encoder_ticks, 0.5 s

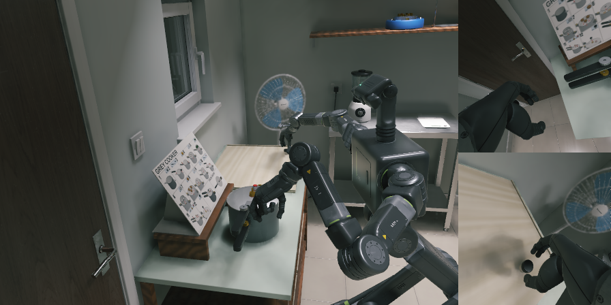R joints 115 96 -125 45 85 -43 23, 236 -888 65, -1 0 -100, 38 -92 0, 45, tips 15 17 124, 23 76 125, 6 77 125, -10 40 66, -21 39 60. L joints 78 50 -35 116 64 -112 47, 458 259 305, 0 1 -100, -100 -2 0, 44, tips 15 -17 124, 24 -76 125, 6 -77 126, -10 -41 66, -21 -39 60. Torso joints 260. Base. Camera 545 1216 911, 2 -93 -38, -100 1 -7
3356,3144,621,2556,3013,1555,2306,45,15,17,124,23,76,125,6,77,125,-10,40,66,-21,39,60,2932,2612,1652,3373,2776,773,2580,44,15,-17,124,24,-76,125,6,-77,126,-10,-41,66,-21,-39,60,260,0,0,2048

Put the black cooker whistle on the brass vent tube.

3342,3131,575,2543,3065,1591,2304,45,15,17,124,23,76,125,6,77,125,-10,40,66,-21,39,60,2932,2612,1652,3373,2776,773,2580,44,15,-18,124,24,-76,125,6,-76,126,-10,-41,66,-22,-39,60,260,0,0,2048
